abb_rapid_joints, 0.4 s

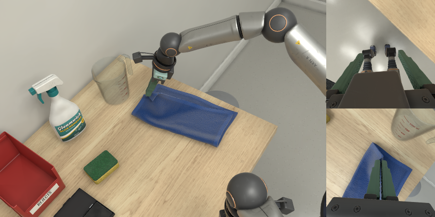R joints -44 128 12 63 -50 49 -3, 544 -575 114, 38 -13 -91, -20 -98 6, 3. L joints 112 4 -94 81 -68 91 -103, 408 -43 171, 0 0 -100, 0 -100 0, 80. Torso joints 350. Camera 542 201 963, -3 -63 -77, -98 16 -9
T_ROB_R: MoveAbsJ [-44.3,128.2,12.2,63.1,-49.6,48.6,-2.6], vmax, fine, tool0;
T_ROB_R: g_MoveTo 2.6;
T_ROB_L: MoveAbsJ [111.7,3.5,-93.7,80.6,-68.2,91.4,-103.4], vmax, fine, tool0;
T_ROB_L: g_MoveTo 80.0;
Set_torso [349.6];

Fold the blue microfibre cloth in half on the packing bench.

T_ROB_R: MoveAbsJ [-40.7,127.8,3.2,65.3,-53.4,40.7,13.0], vmax, fine, tool0;
T_ROB_R: g_MoveTo 5.1;
T_ROB_L: MoveAbsJ [111.7,3.5,-93.7,80.5,-68.2,91.4,-103.4], vmax, fine, tool0;
